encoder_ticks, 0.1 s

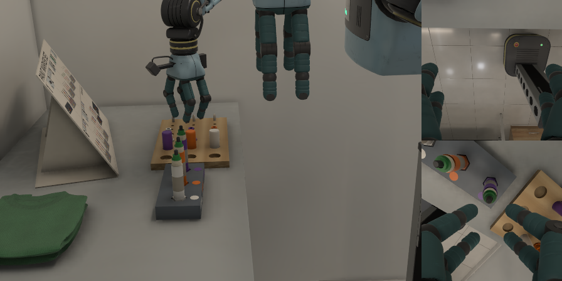R joints 88 41 -101 106 -95 79 -61, 447 -135 165, 0 0 -100, 59 -80 0, 29, tips 19 -22 131, 19 23 131, -19 22 131, -19 -22 131. L joints 114 97 -82 132 -70 115 -51, 293 361 377, 0 0 -100, 0 -100 0, 112, tips 19 66 131, 19 -66 131, -19 -66 131, -19 66 131. Torso joints 790. Base. Camera 362 1048 560, 3 -93 -37, -100 -2 -4
3055,2515,900,3252,972,2943,1352,29,19,-22,131,19,23,131,-19,22,131,-19,-22,131,3350,3151,1110,3550,1256,3358,1472,112,19,66,131,19,-66,131,-19,-66,131,-19,66,131,790,0,0,2048

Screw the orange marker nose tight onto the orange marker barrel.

3065,2603,897,3304,977,2952,1309,29,19,-22,131,19,23,131,-19,22,131,-19,-22,131,3351,3151,1110,3550,1256,3359,1473,112,19,66,131,19,-66,131,-19,-66,131,-19,66,131,790,0,0,2048
